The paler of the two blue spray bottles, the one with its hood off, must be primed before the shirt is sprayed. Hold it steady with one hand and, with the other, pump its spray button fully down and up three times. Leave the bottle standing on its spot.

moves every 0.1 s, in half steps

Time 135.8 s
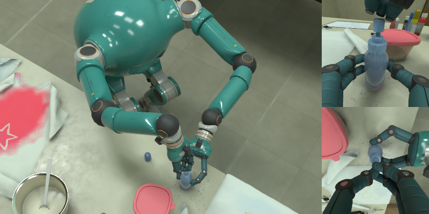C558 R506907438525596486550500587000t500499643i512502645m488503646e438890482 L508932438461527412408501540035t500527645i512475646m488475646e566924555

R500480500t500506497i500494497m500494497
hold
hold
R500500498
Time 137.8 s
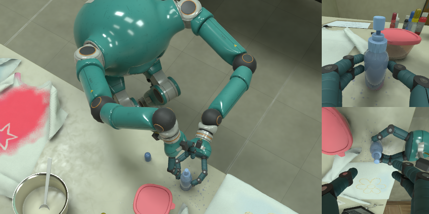C558 R503900438527595484550501587071t500454646i512542648m488542648e438886483 L509933439461527412408500540042t500531645i512472647m488472646e566925555

R474474506 L511490521t500518500i500482500m500482500
R471478507498500500500t500499500i500504499m500504499 L512488532t500524500i500476500m500476500
R471478507496500499500i500501499 L518484542t500520500i500478500m500478500
R469480507497500497500 L523478549t500513500e538488538
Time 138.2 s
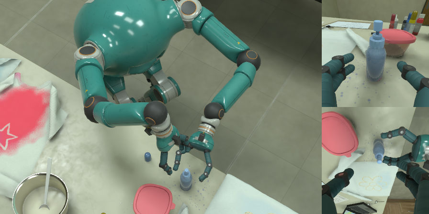C558 R497895439528594481550502586081t500450645i512548647m488548647e432885482 L511930445462527412408500540087t500553646i512449647m488449647e571925560

R466482506499500498500e458492495 L524472553e539482541
R467484508499500498500e457490497 L523470555m500497500e538482545
R469488509497500497500 L524468553
R474490506 L521466549
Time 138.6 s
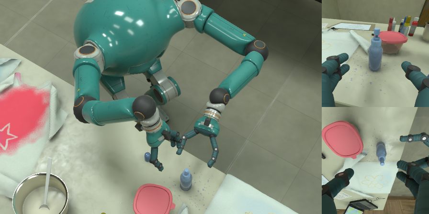C558 R490891441530593479550503586080t500451645i512548646m488548647e423884481 L517924457462527412408500540099t500559646i512442647m488442647e579921570

R481494503 L515472537
R487494503498500500500 L511478523
L505488512
R498500500
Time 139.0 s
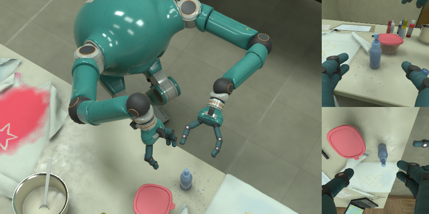C558 R487890442530593478550504586080t500451645i512548646m488548647e420884480 L519919463461527412408500540100t500559646i512442647m488442647e583918574

hold
hold
hold
hold
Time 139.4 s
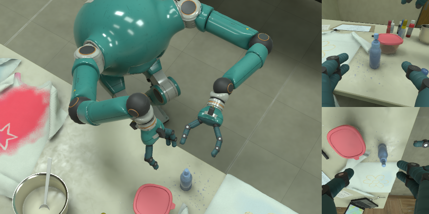C558 R487890442530593478550504586080t500451645i512548646m488548647e420884480 L519919463461527412408500540100t500559646i512442647m488442647e583918574

hold
hold
hold
hold
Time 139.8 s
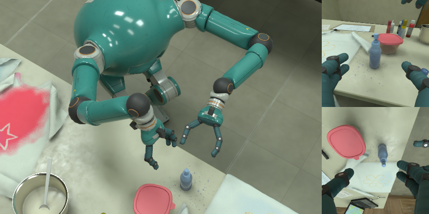C558 R487890442530593478550504586080t500451645i512548646m488548647e420884480 L519919463461527412408500540100t500559646i512442647m488442647e583918574

done
